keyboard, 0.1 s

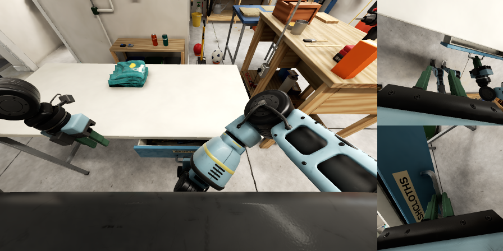R 1 584 200, 1 75 66, -1 66 -75, 12. L -302 380 194, 26 97 1, 97 -26 0, 41. Base. Head 0 55. Camera 1304, 0 82 58, 100 0 0

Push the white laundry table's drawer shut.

R> w10 i1 x12
